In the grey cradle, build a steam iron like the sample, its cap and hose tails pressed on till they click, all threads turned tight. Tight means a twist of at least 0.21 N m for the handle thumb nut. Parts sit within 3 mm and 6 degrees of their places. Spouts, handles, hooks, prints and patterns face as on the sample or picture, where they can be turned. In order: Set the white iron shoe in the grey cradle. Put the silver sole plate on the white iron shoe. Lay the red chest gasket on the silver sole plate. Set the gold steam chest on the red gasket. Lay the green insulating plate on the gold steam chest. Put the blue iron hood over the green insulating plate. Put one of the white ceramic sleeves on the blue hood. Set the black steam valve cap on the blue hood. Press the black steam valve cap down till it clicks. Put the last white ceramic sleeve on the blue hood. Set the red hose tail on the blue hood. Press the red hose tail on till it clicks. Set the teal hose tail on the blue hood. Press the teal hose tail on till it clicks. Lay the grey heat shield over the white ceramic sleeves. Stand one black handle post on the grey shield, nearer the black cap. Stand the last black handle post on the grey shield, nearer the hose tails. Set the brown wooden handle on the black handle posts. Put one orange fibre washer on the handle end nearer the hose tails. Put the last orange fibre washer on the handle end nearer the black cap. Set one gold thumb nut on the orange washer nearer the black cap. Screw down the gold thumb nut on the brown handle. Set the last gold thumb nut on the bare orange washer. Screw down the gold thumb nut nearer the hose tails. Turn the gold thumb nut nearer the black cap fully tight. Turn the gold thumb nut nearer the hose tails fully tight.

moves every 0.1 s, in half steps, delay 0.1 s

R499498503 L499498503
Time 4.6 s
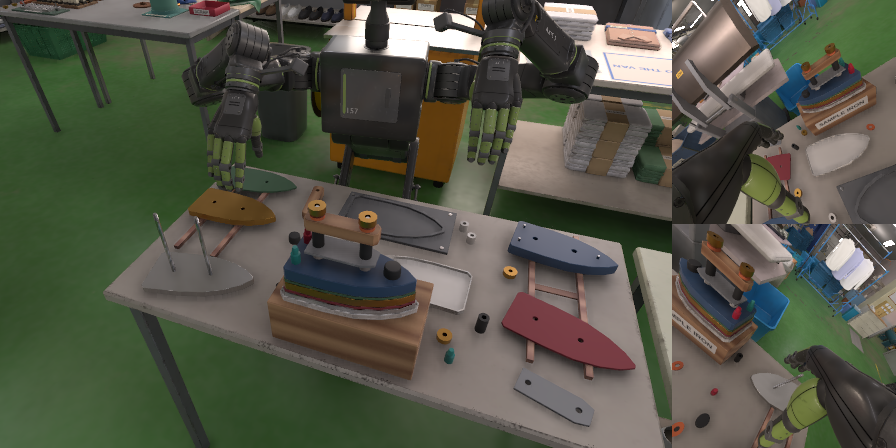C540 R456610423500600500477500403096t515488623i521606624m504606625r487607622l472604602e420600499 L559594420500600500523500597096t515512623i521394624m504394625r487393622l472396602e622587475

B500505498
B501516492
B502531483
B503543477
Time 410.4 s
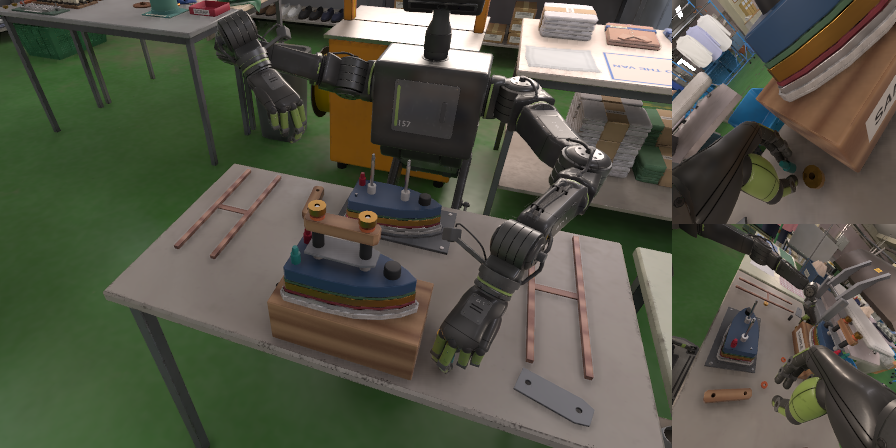C540 R473611459504600503572499431015t515532624i524562626m506562625r491540566l479539559e433591539 L547663356499600499569501572023t515473624i524434625m506435625r490460566l479461559e618616428

Li500504500m500504500
Lt500497500i500504500m500505500
Lt499497500i500504500m500505500
Lt499496500i500504500m500505500
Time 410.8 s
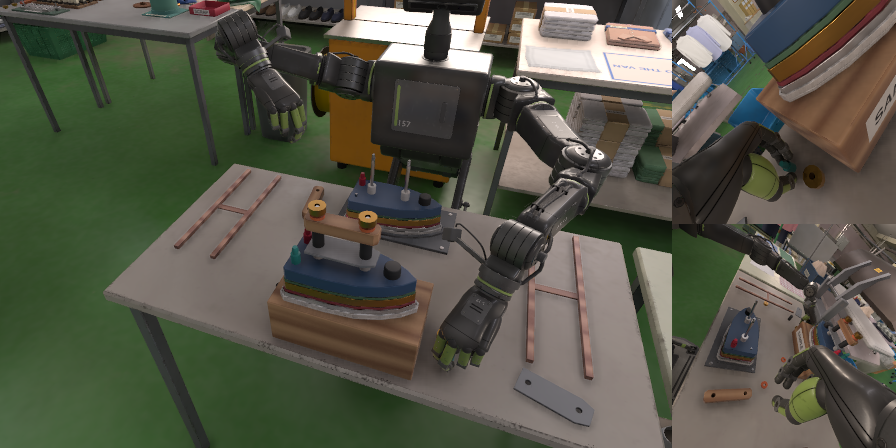C540 R473611459504600503572499431015t515532624i524562626m506562625r491540566l479539559e433591539 L547663356499600499569501572015t516470624i524438625m506440625r490460566l479461559e618616428

Lt500496500i500504500m500505500
Lt500501500i500505500m500502500
Lt500499500i500501500
Lt500494498i499501499m500502498
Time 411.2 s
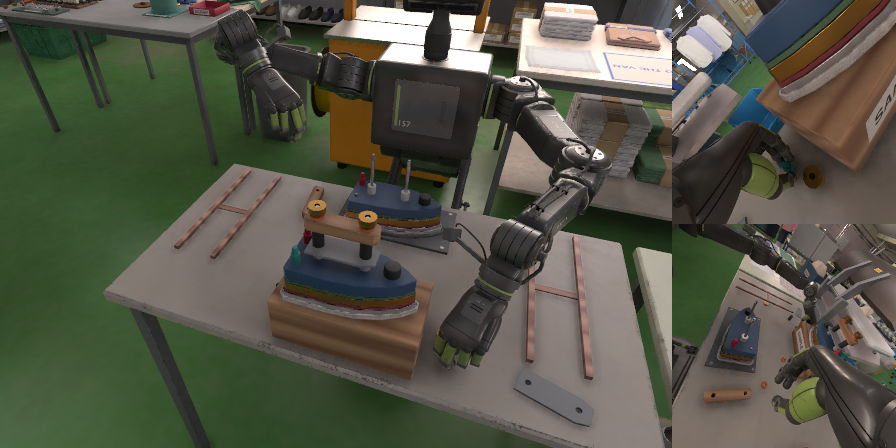C540 R473611459504600503572499431015t515532624i524562626m506562625r491540566l479539559e433591539 L547662356499600499569501572011t515469625i524443626m506444626r490460566l479461559e618616428

Lt501488497i499502499m500504498r500500497l500500498
Li499503499l501500497
Lt501491498i499504499r500500497
Li499505498m499505498r500500497l501499497
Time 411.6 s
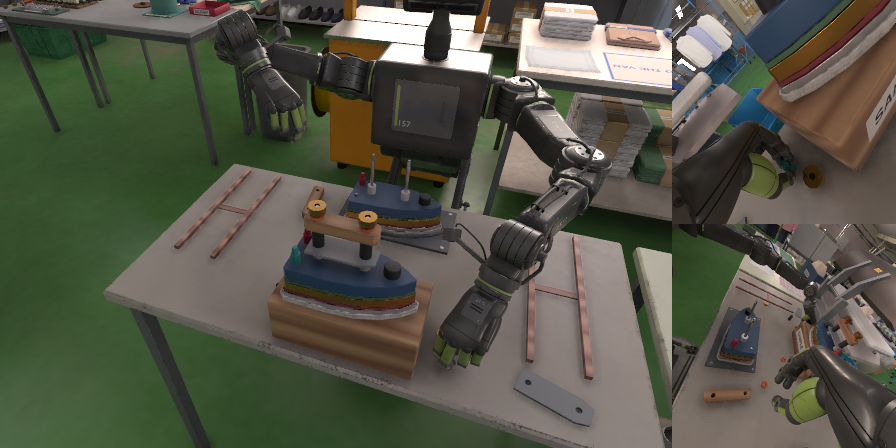C540 R473611459504600503572499431015t515532624i524562626m506562625r491540566l479539559e433591539 L547663356499600499569501572008t515466624i524441626m507443625r490460563l479461557e618616428

Lr500500497
Lr500500497l500500498
Lr500500497l500500498
L501490502
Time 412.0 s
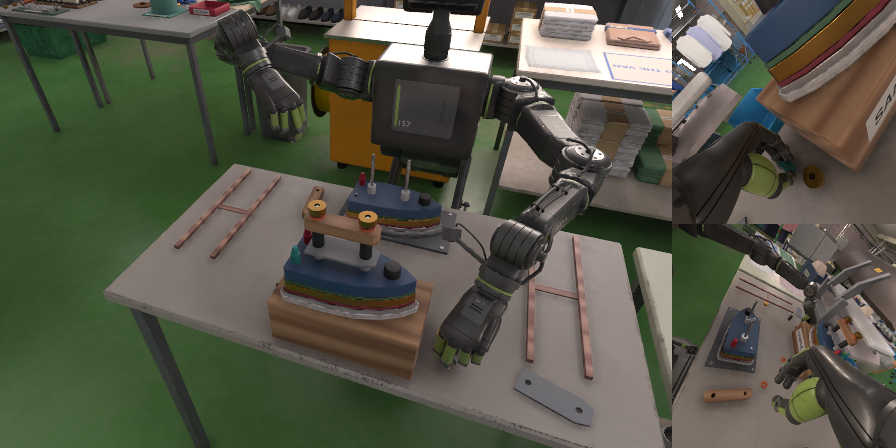C540 R473611459504600503572499431015t515532624i524562626m506562625r491540566l479539559e433591539 L547663356499600499569501572008t515466624i523442625m506444625r490460560l479461554e618616428

L501474502
L501452502m500503499r500499498l500499498
L501430502
L501410509500502500500
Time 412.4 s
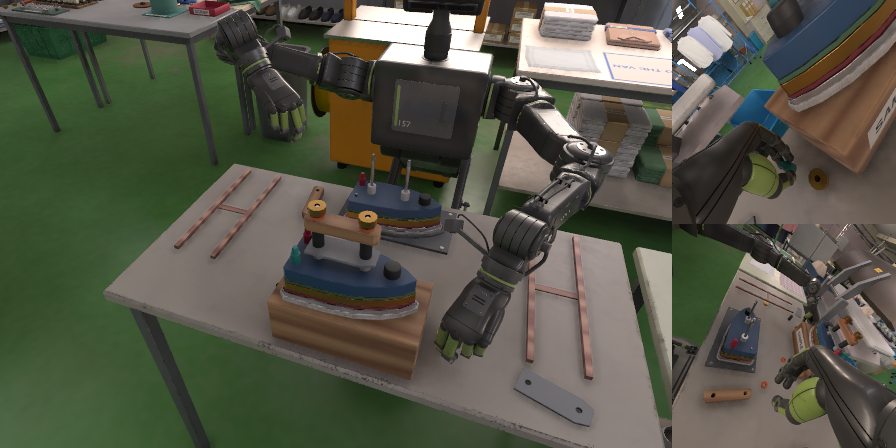C540 R473611459504600503572499431015t515532624i524562626m506562625r491540566l479539559e433591539 L547656356499600499569501573008t515466624i523442625m506444625r490460558l479460552e618613428

L499398519500504500500t500492497m500504498r499499499l500499499
L496398537500510500500
L492410558500516500500e520456507
L488430579500522500500r500498499e533466509
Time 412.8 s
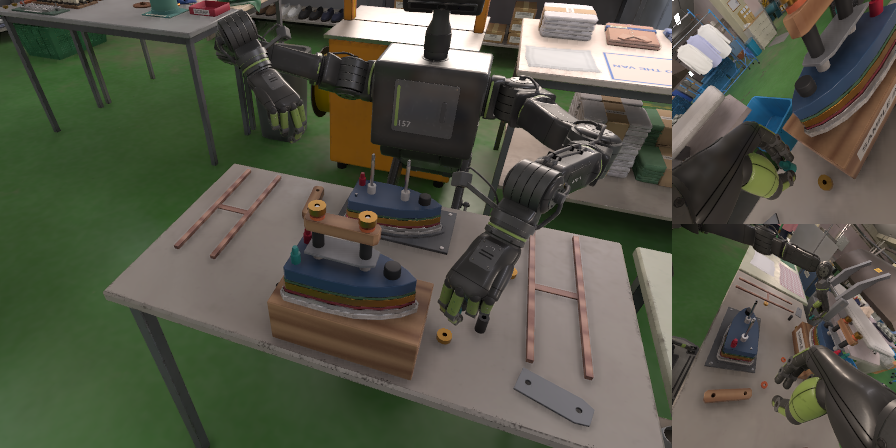C540 R473611459504600503572499431015t515532624i524562626m506562625r491540566l479539559e433591539 L546635362499600499573501569008t515467624i523442625m506444625r490459557l478459551e618605428

L486454594500526500500e540482509
L484476604503530501500t500490497m500504498
L482492608503532501500t500488497i499505499m500505498
L480506609503532501500i499506498
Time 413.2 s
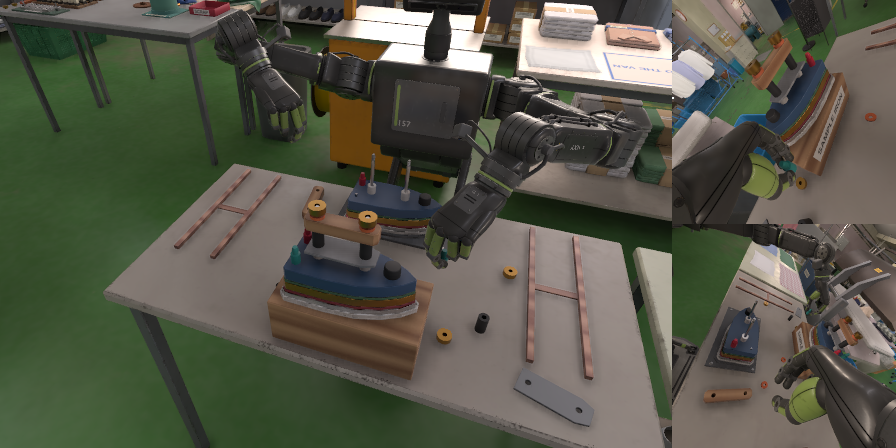C540 R473611459504600503572499431015t515532624i524562626m506562625r491540566l479539559e433591539 L542626382499600499585501553008t515466624i523442625m506444625r490457556l478459551e626600430

L477510608503532501500
L475512607501534502500e513508502
L469512606501538502500t501488496e502508499
L465512599503538501500e488510495
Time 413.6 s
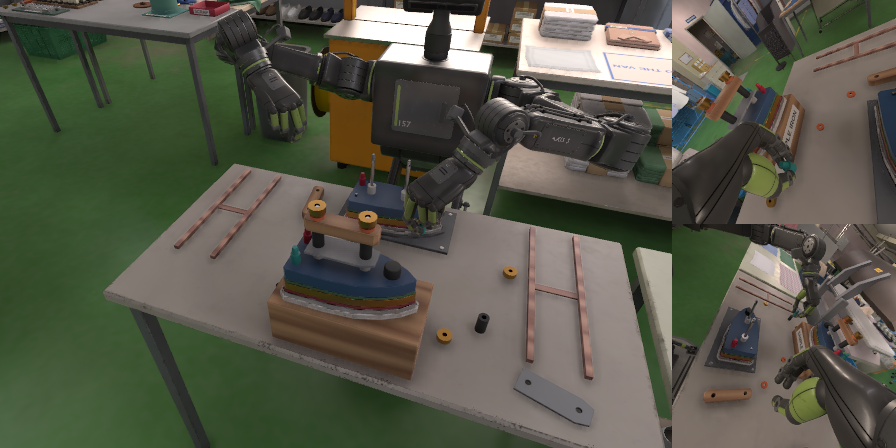C540 R473611459504600503572499431015t515532624i524562626m506562625r491540566l479539559e433591539 L537629405498600500595502530008t514466624i524442625m506444625r490457556l478459551e631602431

L462512594503538501500e478506494
L461512588503538501500t501491497i499505498
L460510582503538501500t501493498i499504499m500504498
L458510578503538501500
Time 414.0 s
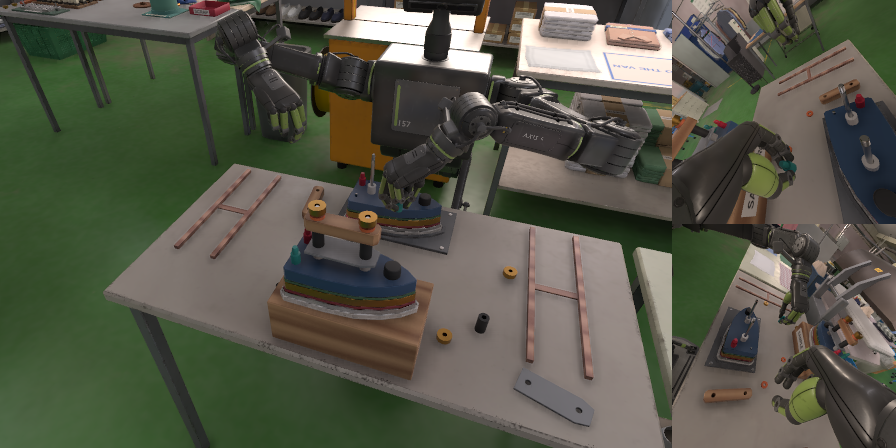C540 R472611459504600503572499431015t515532624i524562626m506562625r491540566l479539559e433591539 L528631425498600502600502502008t515466624i524442625m506444625r490457556l478459551e627603430

L457512574501536502500
L457510569501536502500t500492498
L455510566503538501500
L455510558503536501500
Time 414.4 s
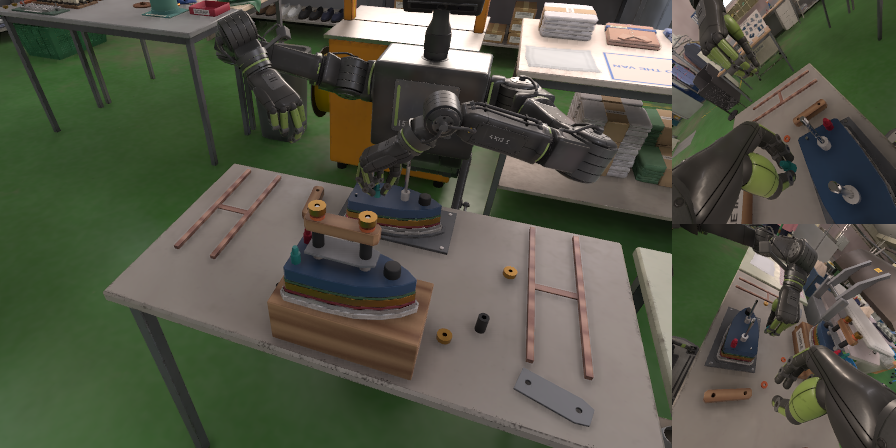C540 R472611459504600503572499431015t515532624i524562626m506562625r491540566l479539559e433591539 L518634441498600503596502474008t515467624i523442625m507444625r490457556l478459551e616606428

L459510552501532502500
L468506540501524502500
L481502527501516502500e471498503
L490502515501508502500e485496502
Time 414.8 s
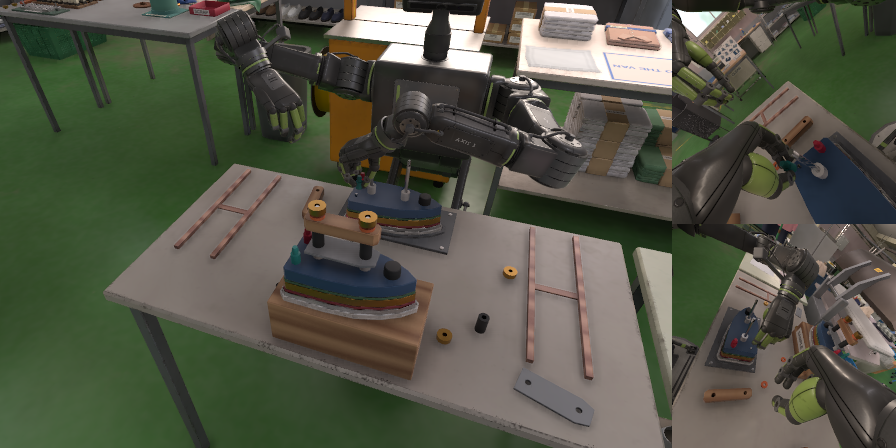C540 R472611459504600503572499431015t515532624i524562626m506562625r491540566l479539559e433591539 L509636451499600505589503454008t515467624i523442625m507444625r490457556l478459551e604609428

L497500506500504500500e489498502
L500500504500502500500
hold
L503496501
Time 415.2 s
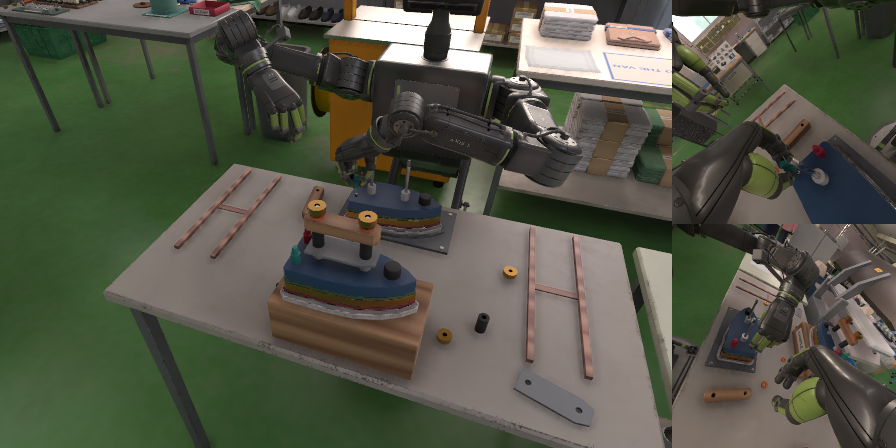C540 R472611459504600503572499431015t515532624i524562626m506562625r491540566l479539559e433591539 L508637452499600505587504451008t515467624i523442625m507444625r490457556l478459551e602609428

hold
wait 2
L503510501497500499500
L504522500
L505522501
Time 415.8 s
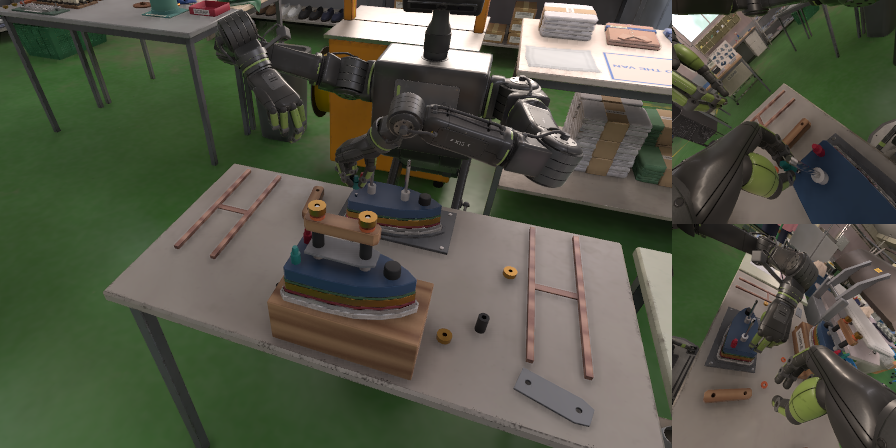C540 R472611459504600503572499431015t515532624i524562626m506562625r491540566l479539559e433591539 L508638452499600504587503451008t515467624i523442625m507444625r490457556l478459551e602609428

L503518501498500501500
L501514502
L501512502
L503506501
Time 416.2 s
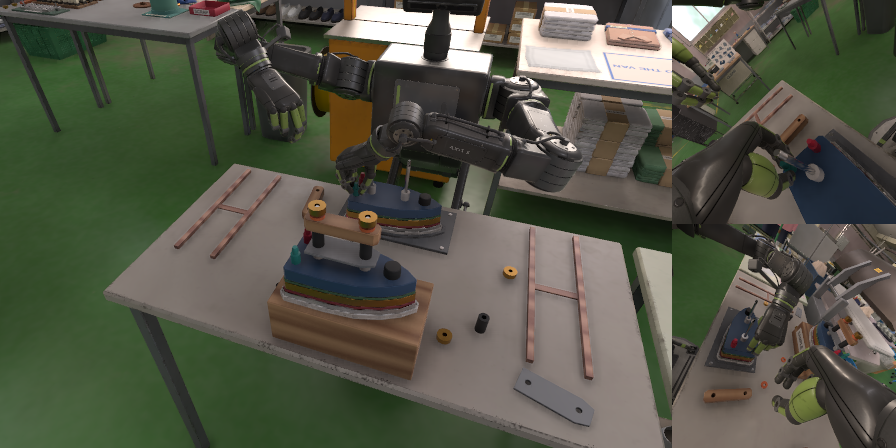C540 R472611459504600503572499431015t515532624i524562626m506562625r491540566l479539559e433591539 L509642452499600503587503451008t515467624i523442625m507444625r490457556l478459551e602611428

L503502501
hold
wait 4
Lt500496499i500502499m500502499
Lt500501500i500501500m500501500
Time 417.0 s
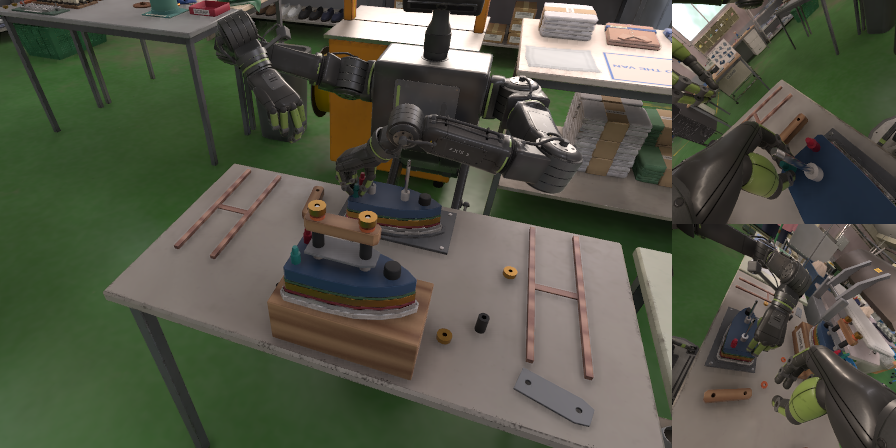C540 R472611459504600503572499431015t515532624i524562626m506562625r491540566l479539559e433591539 L509643452499600503587503451008t515467624i523442625m507444625r490457556l478459551e603612428

Lt500502500i500498500m500498500
L503496501t500504500i500495500m500496500
L503484501t500506500i500492500m500490500r500501502l500501501
L503470501498500501500t500504500r500503503l500502505
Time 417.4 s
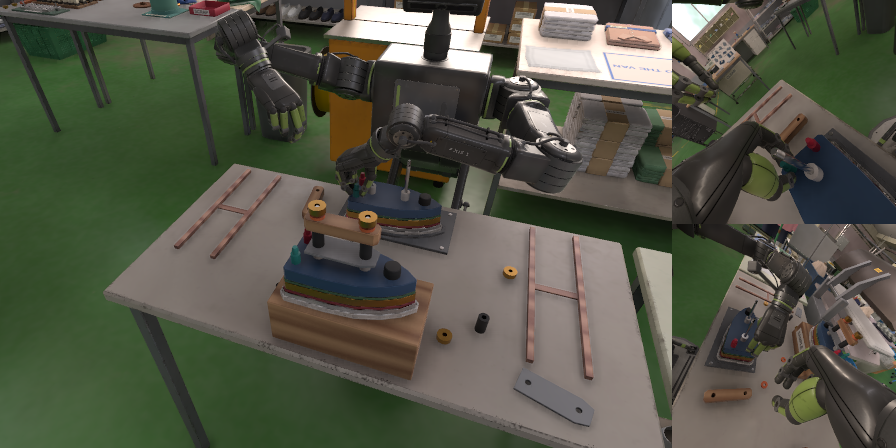C540 R472611459504600503572499431015t515532624i524562626m506562625r491540566l479539559e433591539 L509643452499600503587503451015t515470624i524439625m507441625r490457556l478459551e603612428

L504468502497500499500t500501500i500497500r500501505l500501504
L505474504495500499500m500499500r500501503l500501503
L505484504r500500502l501501504
L504490502r500500502l501501504
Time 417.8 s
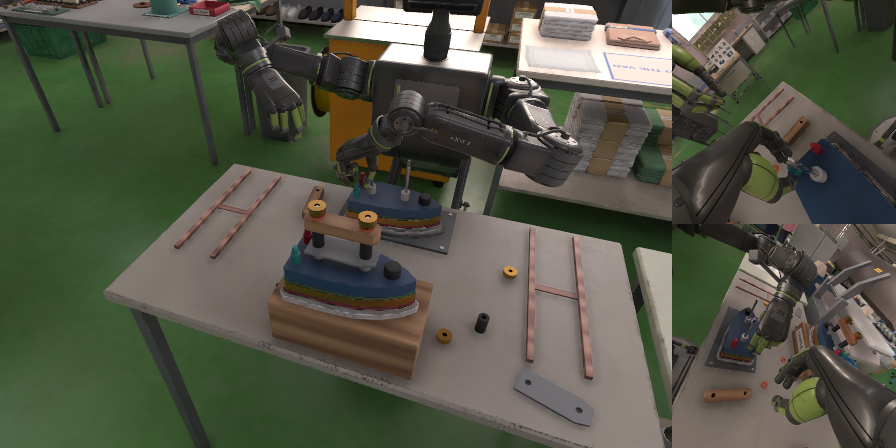C540 R472611459504600503572499431015t515532624i524562626m506562625r491540566l479539559e433591539 L509637452499600500587501451023t515472624i524434625m507434625r490459560l478460555e602608428

Lr500500502l501500504
Lr500500502
Lr500500502
Lr500500502
Lr500500502
hold
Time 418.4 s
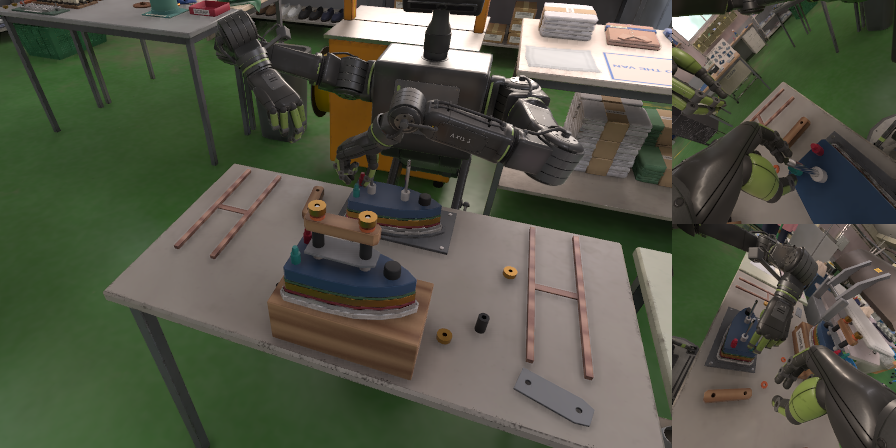C540 R472611459504600503572499431015t515532624i524562626m506562625r491540566l479539559e433591539 L509636452499600500587501451023t515472624i524434625m507434625r490459565l479461560e602608428

Lr500501501
hold
Lt500495500i500505500m500505500
hold
Lt500495500i500505500m500505500
Lt500495500i500505500m500505500
Lt500496500i500505500m500505500
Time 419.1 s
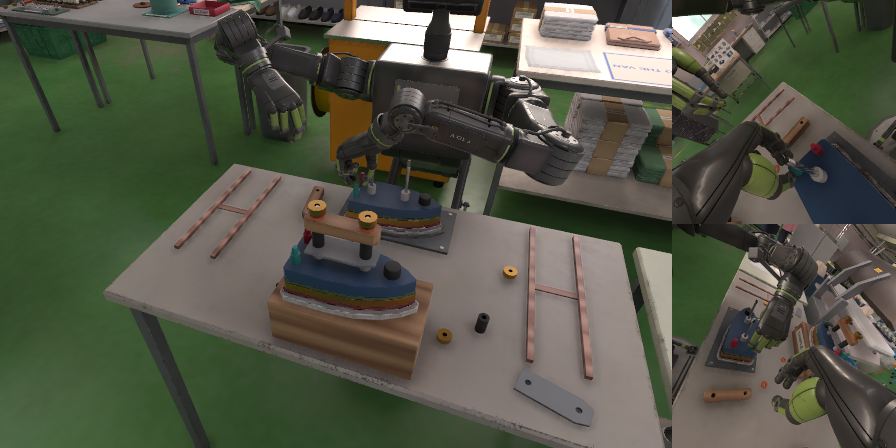C540 R472611459504600503572499431015t515532624i524562626m506562625r491540566l479539559e433591539 L509636452499600500587501451013t515468624i524439625m507439625r490460566l479461560e602608428

L503506501t500499500i500501500m500501500
L503512501t501490497i499505498m499505498r500500499l500500499
L503516501t500499500i500501500m500501500r500500501l500500499
L503514501t501491497i499505499m500505498r500500499l500500499
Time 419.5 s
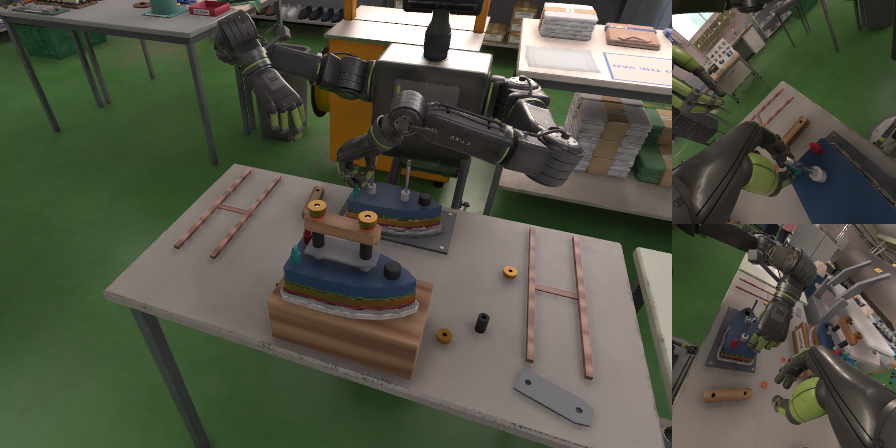C540 R472611459504600503572499431015t515532624i524562626m506562625r491540566l479539559e433591539 L509638452499600500587501451004t515463624i524443625m506443625r490460566l479461560e602609428

L504518502t502484493i498508497m500508496r500500497l500500497
L504524502t503479491i498510496m499509496l501500497
L503532501t502482493i498508497m499507497r500500497
L504538500m499508497r500500497l501499498
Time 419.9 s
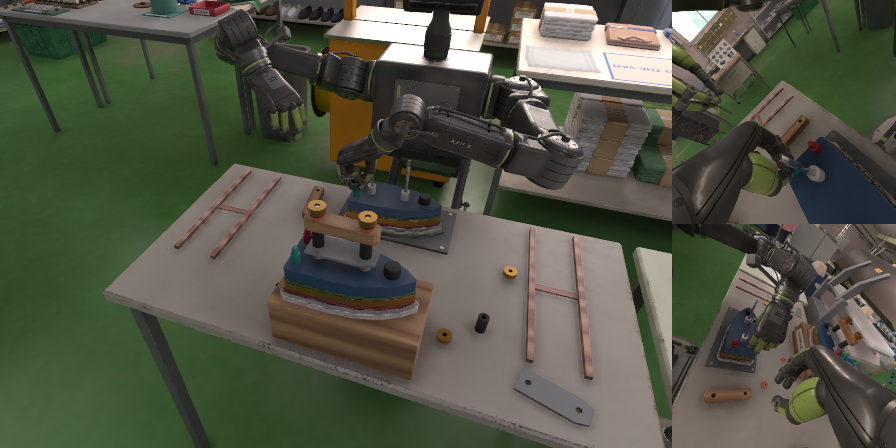C540 R473611459504600502572499431015t515532624i524562626m506562625r491540566l479539559e433591539 L509640452498600500587502451000t515460623i523445625m506445624r490460563l479461557e603610428

L503544501m500507497l500499498e502516499
L503546501r500500497l500500498e500512500
L505542501r500500497l500500498
hold
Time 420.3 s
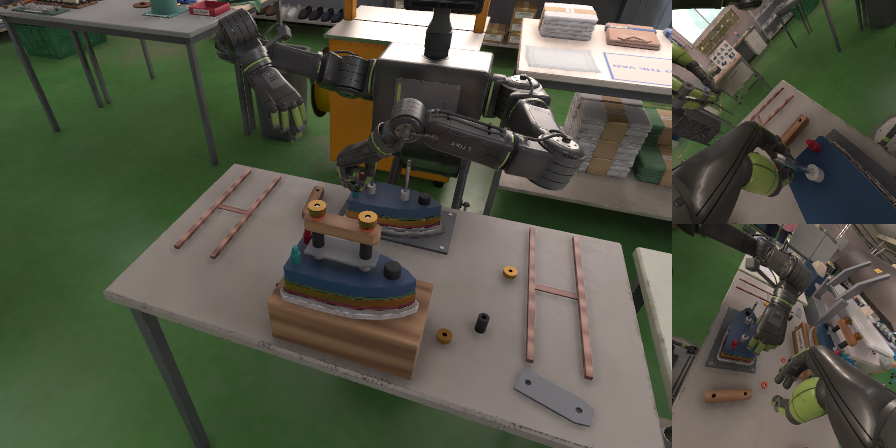C540 R473611460503600502572499431015t515532624i524562626m506562625r491540566l479539559e433591539 L509641452496600500587503451000t515463624i523446624m506448621r490460560l479460554e603610428

L506542499t502479491i499508497r500499498l500499498
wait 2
L507546500t503477491m500506499r499499499l500499499
L507550500t503476490i497509496
Lt503475490r499499499
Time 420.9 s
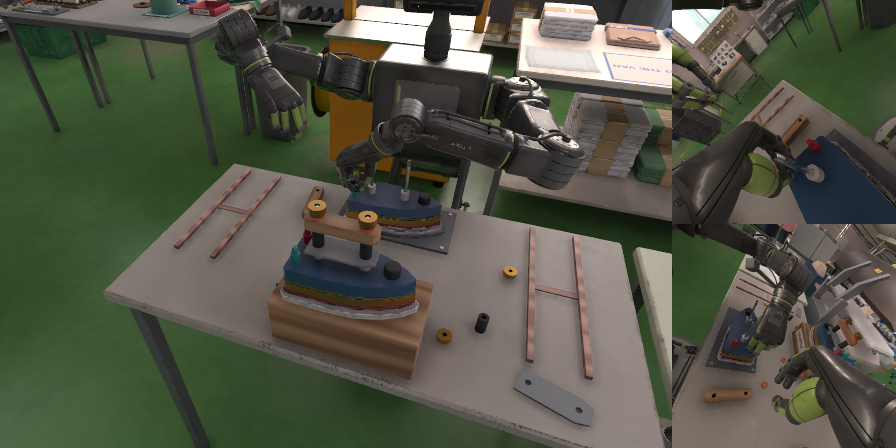C540 R473611460503600502572499431015t515532624i524562626m506562625r491540566l479539559e433591539 L509641452496600500587503451000t515463623i524447624m506449621r490459557l478459551e603610428

L507550500m499506499r500498499
Lt503475489
Lt503474489
Lm500506499
Lt504473488i498510496m500507498
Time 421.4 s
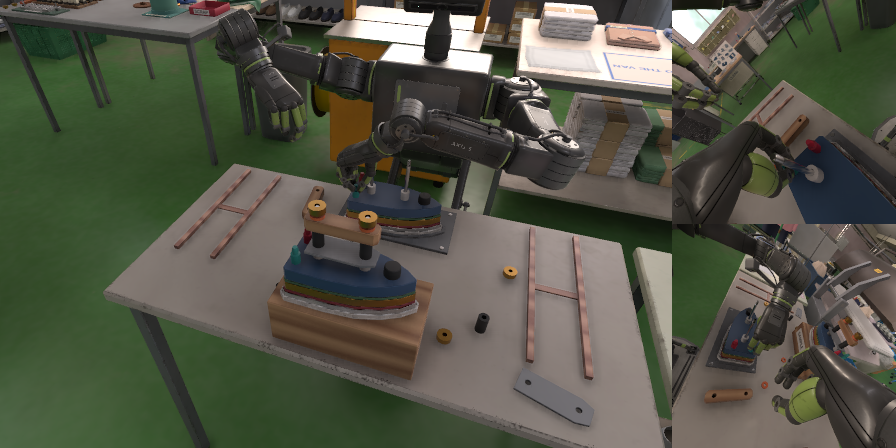C540 R473611460503600502572499431015t515532624i524562626m506562625r491540566l479539559e433591539 L509641453496600500587503451000t515463623i523447624m505449621r490457556l478458551e603611428

L506546499t503479492i499508497m500505499
L506530499t501493498i500503499m500502500
L506512499t500501500i500499500m500499500
L504498500t500503500i500497500m500497500
L504486500t500503500i500497500m500497500
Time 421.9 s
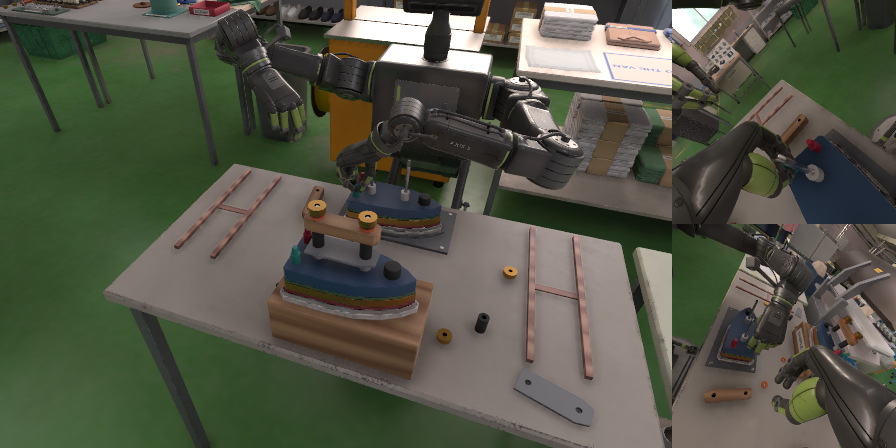C540 R472611459504600503572499431015t515532624i524562626m506562625r491540566l479539559e433591539 L509641452499600500587501451002t515464623i524446624m505448621r490457556l478458551e603610428

L505476501i499498500
L504474502i499499500m500499500
L502484503t500501500i500498500m500498501r500501502l500501501
Lt500502501i500497501m501495503r500502504l500501504
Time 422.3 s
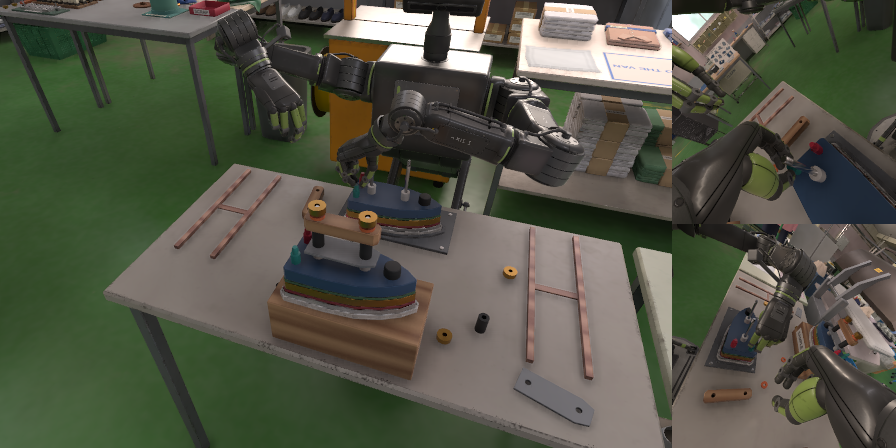C540 R473611459504600503572499431015t515532624i524562626m506562625r491540566l479539559e433591539 L509637452499600500587501451007t515466623i523443624m505446621r490457556l478458551e602608428

L503498501i501496501m501494503r500501503l500501503
Lm501495503r500501506l501501505
L503498501t500501500l500500503
Lm500498501r500500504l500500503
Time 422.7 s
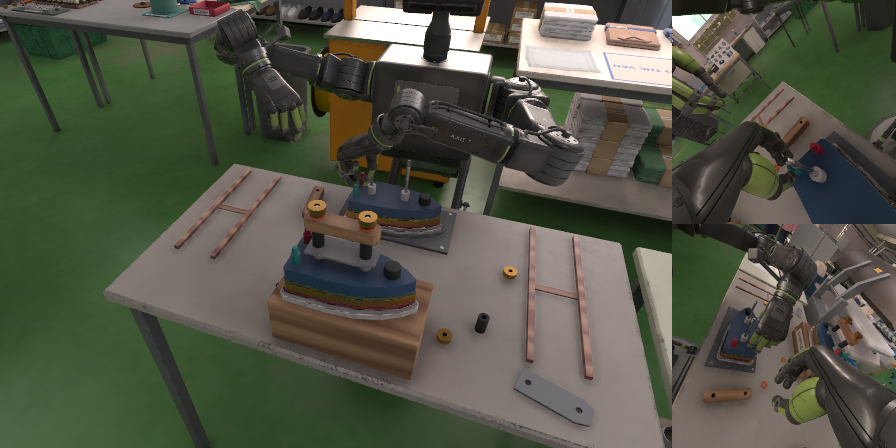C540 R472611459504600503572499431015t515532624i524562626m506562625r491540566l479539559e433591539 L509637452499600500587501451014t515468624i524439625m506439625r490459562l478460556e602608428

L503490501r500500502l500500502
L503476501i500499500r500500502
L503466501
L503464501
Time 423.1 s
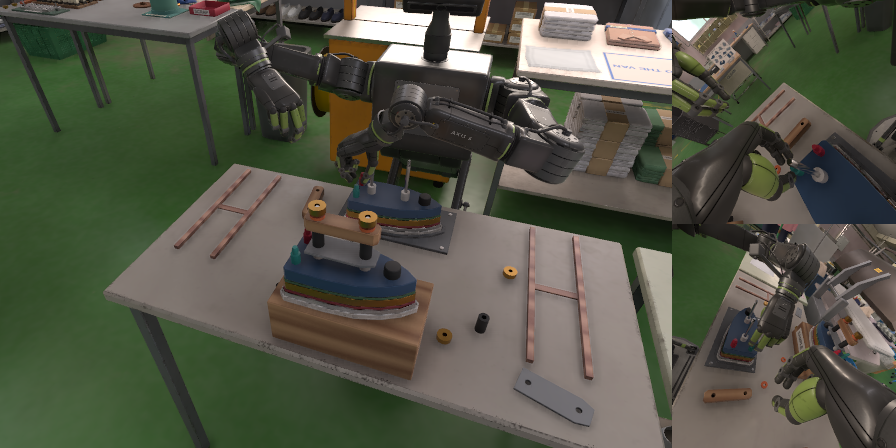C540 R472611459504600503572499431015t515532624i524562626m506562625r491540566l479539559e433591539 L509634452499600500587501451015t515469624i524438625m506438625r490459565l478460558e602607429

L503472501r500500501l501501501
hold
L503494501
L503498501
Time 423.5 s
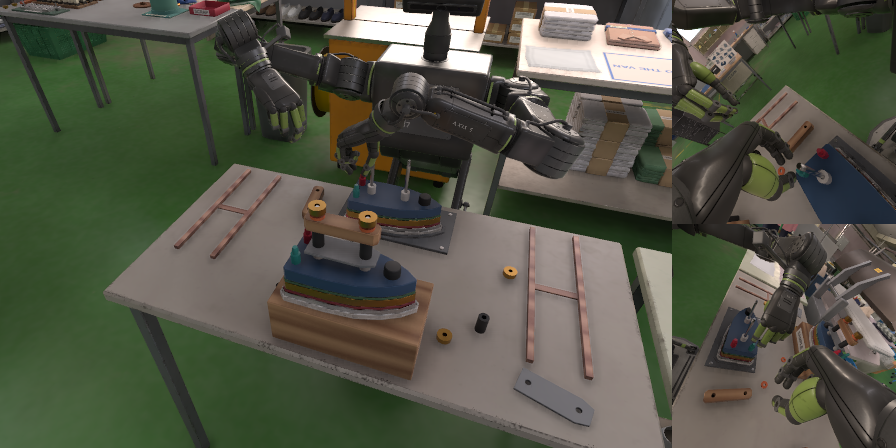C540 R472611459504600503572499431015t515532624i524562626m506562625r491540566l479539559e433591539 L509629452499600500587501451016t515469624i524438625m506438625r490459566l479461559e601604429

hold
Lt500501501i500498501
Lt500510502i499487503m499507494
Lt500525502i496472502m499518476
Lt500536499i493464498m500519459
Lt500533497i493471496m501509459
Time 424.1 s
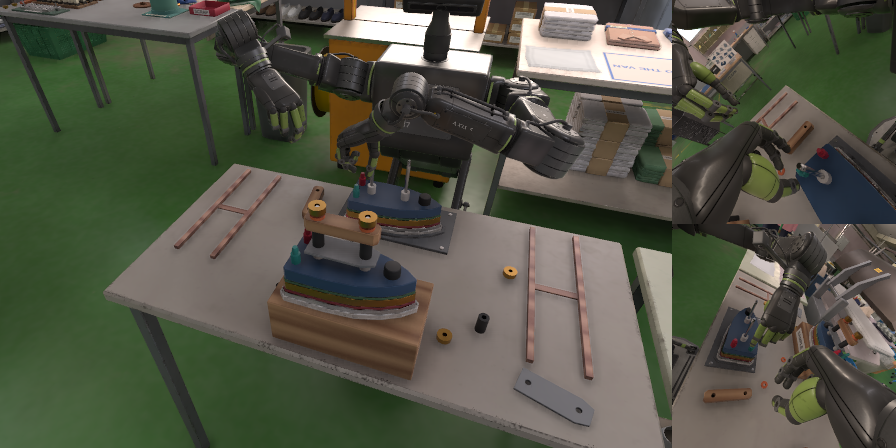C540 R472611459504600503572499431015t515532624i524562626m506562625r491540566l479539559e433591539 L509629452499600500587501451035t515485627i522417628m505452609r490459566l479461559e601604429

Li495484496m501500476
Lt500509498m501499490
Lm500500497
hold
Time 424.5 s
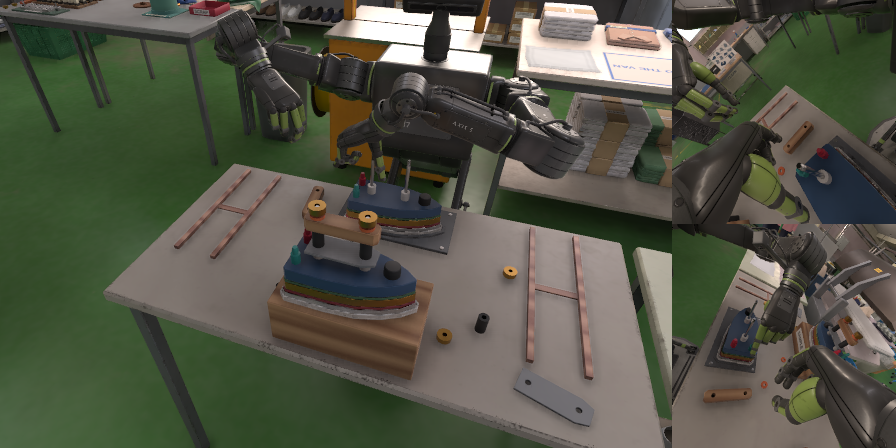C540 R472611459504600503572499431015t515532624i524562626m506562625r491540566l479539559e433591539 L509629452499600500587501451069t515512623i516398625m506457576r490459566l479461559e601604429

L508500498500498500500t500489501i499511500
L519502489500492500500
L534506475500486500500t500487500i500510499e544498495
L549510462500478500500t500491496i500509488
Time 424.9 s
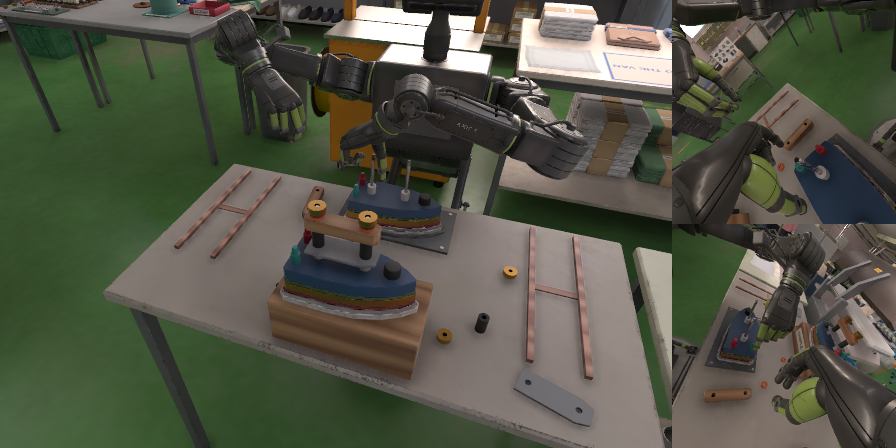C540 R472611459504600503572499431015t515532624i524562626m506562625r491540566l479539559e433591539 L512630451499600500589501454054t515502624i515409625m506457575r490459566l479461559e603604429

L563512449500472500500t500489490i500505493
L574516440500466500500t500495493i500503492
L578516436500464500500t500498495i500501497
L577518434500464500500t500498499i500503499e589508513
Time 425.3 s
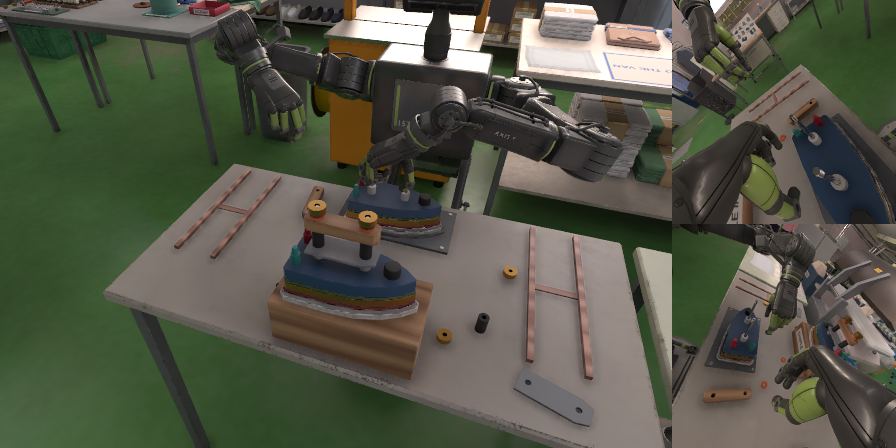C540 R473611459504600503572499431015t515532624i524562626m506562625r491540566l479539559e433591539 L526633439499600500597501475039t515491616i515416616m506457575r490459566l479461559e619606428

L575516431500464500500t500492498i501507499m500500498r500500498l500500499
L574516424500464500500t500499497i500500499m500500499r500501500l500500501
L572516421500464500500l500500501
L568516418500464500500m500500501r500500501l500500501
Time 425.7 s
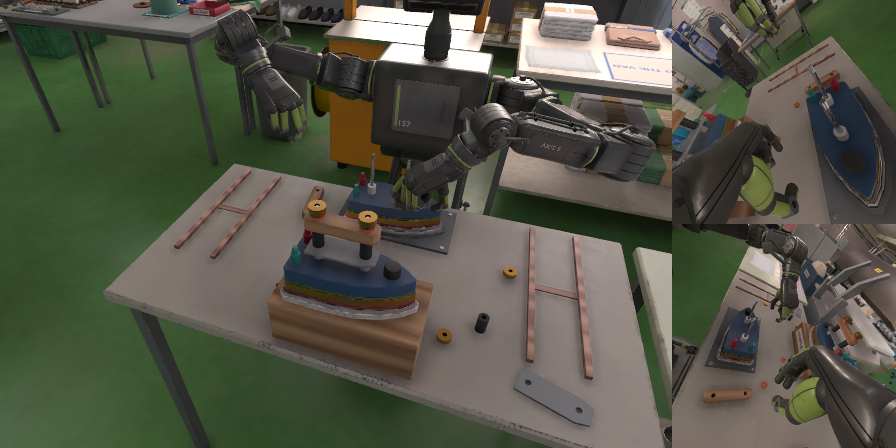C540 R473611459504600503572499431015t515532624i524562626m506562625r491540566l479539559e433591539 L542637422499600500600501502033t515487614i515420614m506457573r490460565l479461560e637608432

L564516416500466500500
L561516414499466498500e538502517
L557514411499468498500
L553512409500468500500
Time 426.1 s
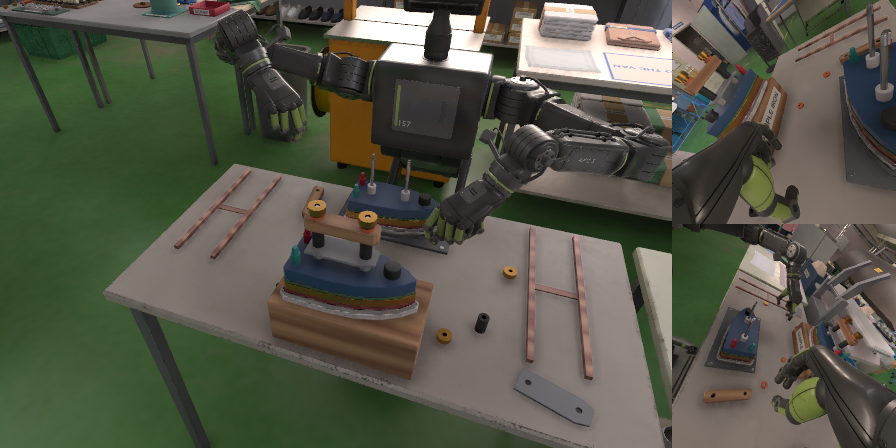C540 R473611459504600503572499431015t515532624i524562626m506562625r491540566l479539559e433591539 L555641403499600500596501528037t515489613i515417614m506457574r490460566l479461560e647610436

L550514408500470500500
L547514406497470499500
L543512403497472499500
L540510402498472501500
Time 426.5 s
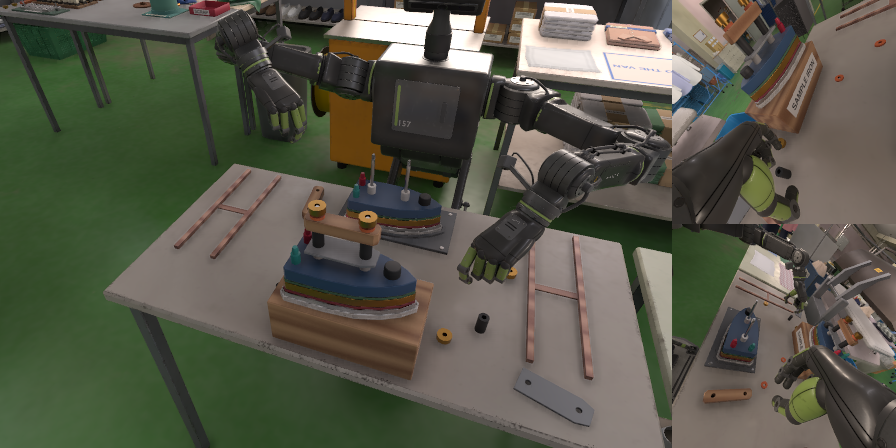C540 R473611459503600503572499431015t515532624i524562626m506562625r491540566l479539559e433591539 L566645383499600500587500549037t515489613i515417614m506457574r490460566l479461560e649612436

L540510402498472501500e475498489
L540512402499472498500e467494487
L539510403499472498500
L539510403497472499500
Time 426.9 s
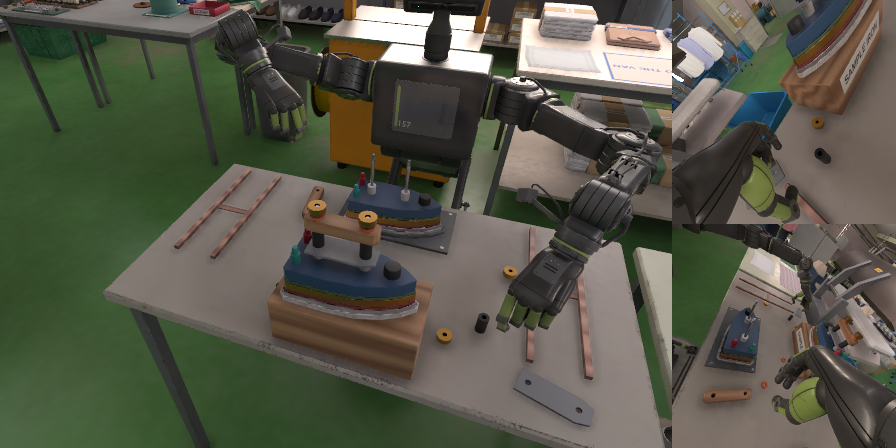C540 R473611459503600503572499431015t515532624i524562626m506562625r491540566l479539559e433591539 L575648361500600501575500566037t515489613i515417614m506457574r490460566l479461560e643612434

L535516410497474499500
L529522423498478501500
L519528449498486501500
L507528477
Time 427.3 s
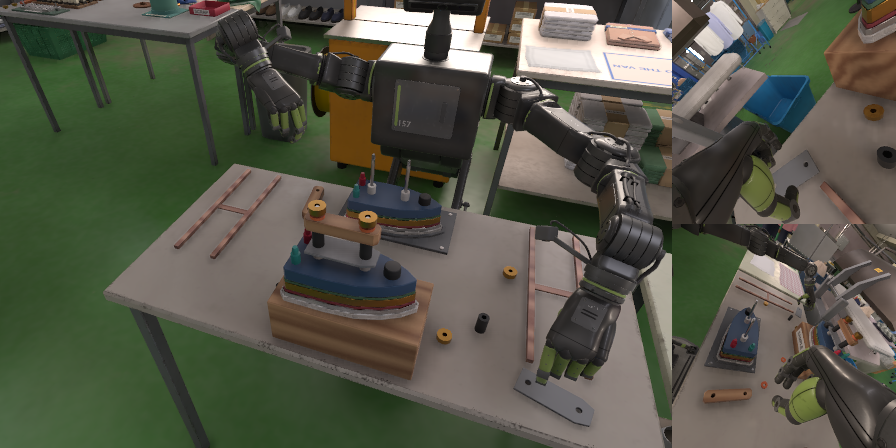C540 R473611459503600503572499431015t515532624i524562626m506562625r491540566l479539559e433591539 L582653343499600501562500579037t515489613i515417614m506457574r490460566l479461560e630612430

L501520495497498499500
L500508500
L501502502
hold
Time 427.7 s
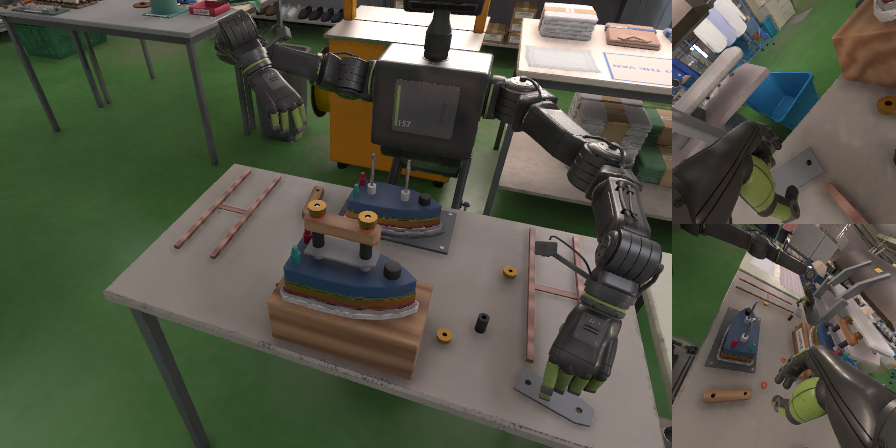C540 R473611459503600503572499431015t515532624i524562626m506562625r491540566l479539559e433591539 L583657341500600500561501580037t515489613i515417614m506457574r490460566l479461560e627614429

hold
L499498503
hold
hold
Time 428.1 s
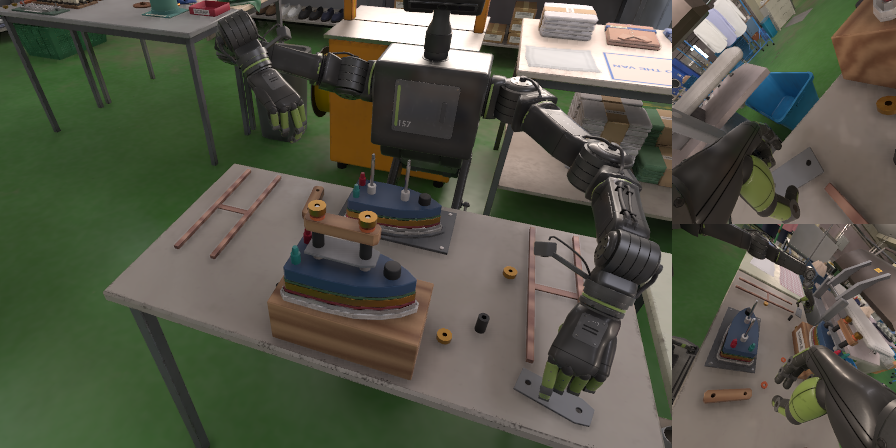C540 R473611459504600503572499431015t515532624i524562626m506562625r491540566l479539559e433591539 L582657341500600499561501580037t515489613i515417614m506457574r490460566l479461560e627614429

L499510503
L498522504
L498530504
L498530504
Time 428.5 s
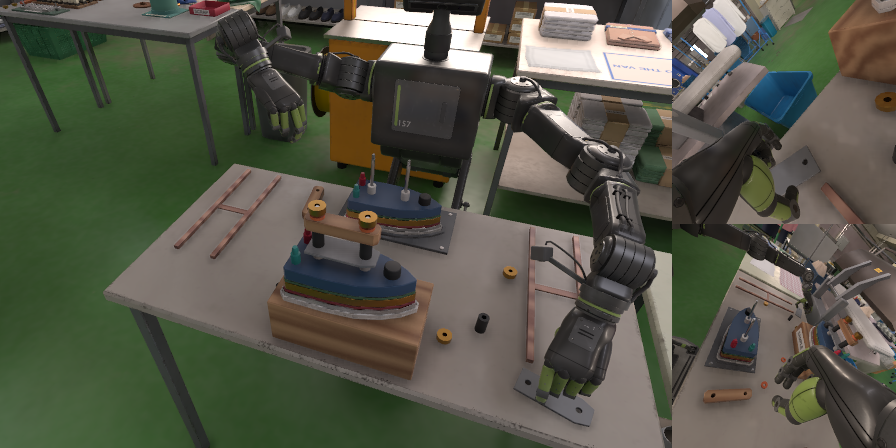C540 R473611459504600503572499431015t515532624i524562626m506562625r491540566l479539559e433591539 L582660341500600499561501580037t515489613i515417614m506457574r490460566l479461560e628616429

L499528503
L501522502
L501512502
L501504502
